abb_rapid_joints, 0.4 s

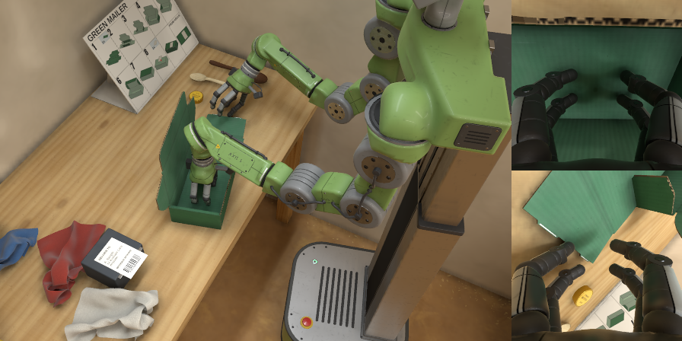R joints 30 -5 29 81 74 -109 -44, 539 -281 870, 49 45 -75, 40 65 65, 44, tips 16 -36 148, 18 24 146, -18 25 146, -18 -25 146. L joints -21 3 48 48 41 -121 -27, 520 27 837, 2 0 -100, -1 100 0, 52, tips 18 36 147, 18 -32 146, -18 -35 146, -18 37 147. Torso joints 738. Base. Camera 232 901 2113, 10 -61 -79, -98 -19 2
T_ROB_R: MoveAbsJ [29.7,-5.2,29.0,80.7,74.1,-109.1,-44.5], vmax, fine, tool0;
T_ROB_R: g_MoveTo 44.1;
T_ROB_R: Set_thumb [16.2,-35.7,148.3];
T_ROB_R: Set_index [18.4,24.5,146.3];
T_ROB_R: Set_middle [-18.4,24.7,146.2];
T_ROB_R: Set_ring [-18.4,-24.8,146.1];
T_ROB_L: MoveAbsJ [-21.0,2.9,48.0,47.5,41.1,-120.8,-27.3], vmax, fine, tool0;
T_ROB_L: g_MoveTo 52.1;
T_ROB_L: Set_thumb [18.3,36.2,146.8];
T_ROB_L: Set_index [18.4,-32.0,145.9];
T_ROB_L: Set_middle [-18.4,-34.5,146.3];
T_ROB_L: Set_ring [-18.4,36.6,146.6];
Set_torso [738.3];
Set_base [0.0,0.0,0.0];

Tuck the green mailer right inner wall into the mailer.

T_ROB_R: MoveAbsJ [26.5,-8.8,36.5,85.1,78.2,-116.0,-31.8], vmax, fine, tool0;
T_ROB_R: g_MoveTo 22.5;
T_ROB_R: Set_thumb [21.1,-13.5,143.9];
T_ROB_R: Set_index [18.4,24.8,146.2];
T_ROB_R: Set_middle [-18.4,25.3,146.1];
T_ROB_R: Set_ring [-18.4,-25.3,146.0];
T_ROB_L: MoveAbsJ [-21.1,3.2,45.9,47.3,39.8,-118.0,-28.4], vmax, fine, tool0;
T_ROB_L: g_MoveTo 59.4;
T_ROB_L: Set_thumb [18.3,31.1,146.8];
T_ROB_L: Set_index [18.4,-44.5,149.1];
T_ROB_L: Set_middle [-18.4,-35.2,146.7];
T_ROB_L: Set_ring [-18.4,35.6,147.2];
Set_torso [737.3];
Set_base [-0.1,0.2,0.0];
